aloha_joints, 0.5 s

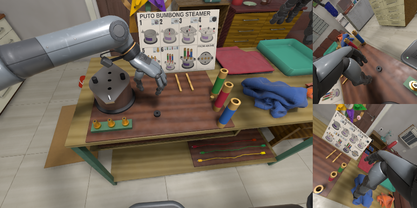R joints 50 121 -26 119 110 -67 29, 494 -382 1162, 0 0 -100, 100 0 0, 96, tips 17 -13 122, 29 106 123, 6 107 125, -18 107 121. L joints 77 53 -63 104 113 -66 -41, 512 -5 946, 1 1 -100, 24 97 2, 44, tips 17 -16 124, 26 -77 124, 6 -77 125, -15 -77 121. Torso joints 575. Camera 126 -5 1325, 64 -4 -77, -6 -100 0
[1.342, 0.916, -1.105, 1.820, 1.980, -1.159, -0.717, 0.46, 0.017, -0.016, 0.124, 0.026, -0.077, 0.124, 0.006, -0.077, 0.125, -0.015, -0.077, 0.121, 0.875, 2.118, -0.452, 2.079, 1.912, -1.162, 0.509, 1.00, 0.017, -0.013, 0.122, 0.029, 0.106, 0.123, 0.006, 0.107, 0.125, -0.018, 0.107, 0.121, 0.575]

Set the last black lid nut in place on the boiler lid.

[1.244, 0.854, -1.214, 1.862, 1.846, -1.012, -0.720, 0.46, 0.017, -0.017, 0.124, 0.026, -0.077, 0.124, 0.006, -0.077, 0.125, -0.015, -0.077, 0.121, 0.875, 2.124, -0.458, 2.084, 1.914, -1.153, 0.509, 1.00, 0.017, -0.013, 0.122, 0.029, 0.106, 0.124, 0.006, 0.107, 0.125, -0.018, 0.107, 0.121, 0.577]
